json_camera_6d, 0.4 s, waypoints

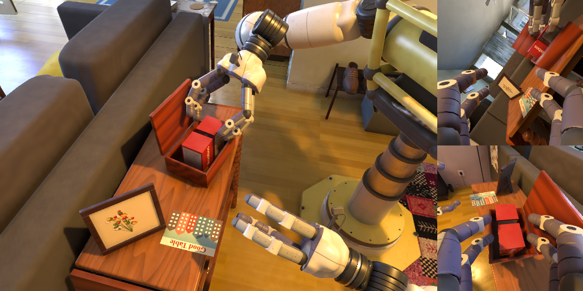R -25 -72 911, -54 84 3, -80 -52 31, 92, tips 29 -59 235, 29 58 234, -29 59 235, -29 -59 235. L 75 161 724, -87 -46 18, 13 15 98, 125, tips 29 81 235, 29 -70 235, -29 -70 235, -29 70 235. Camera 759, 0 -68 -73
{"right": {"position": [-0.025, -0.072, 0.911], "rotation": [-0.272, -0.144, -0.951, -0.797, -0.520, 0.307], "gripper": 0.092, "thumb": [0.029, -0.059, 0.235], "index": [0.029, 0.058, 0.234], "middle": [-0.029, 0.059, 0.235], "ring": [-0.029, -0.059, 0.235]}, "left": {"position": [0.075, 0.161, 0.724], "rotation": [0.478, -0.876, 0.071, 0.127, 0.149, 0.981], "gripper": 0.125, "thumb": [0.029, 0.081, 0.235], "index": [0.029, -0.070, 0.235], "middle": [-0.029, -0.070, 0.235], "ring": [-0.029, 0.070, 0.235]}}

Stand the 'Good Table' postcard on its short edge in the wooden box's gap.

{"right": {"position": [-0.017, -0.098, 0.903], "rotation": [-0.275, -0.142, -0.951, -0.798, -0.518, 0.308], "gripper": 0.092, "thumb": [0.029, -0.059, 0.235], "index": [0.029, 0.059, 0.234], "middle": [-0.029, 0.060, 0.235], "ring": [-0.029, -0.060, 0.235]}, "left": {"position": [0.067, 0.173, 0.748], "rotation": [0.532, -0.828, 0.175, 0.167, 0.306, 0.937], "gripper": 0.092, "thumb": [0.029, 0.065, 0.235], "index": [0.029, -0.051, 0.235], "middle": [-0.029, -0.051, 0.235], "ring": [-0.029, 0.051, 0.235]}}
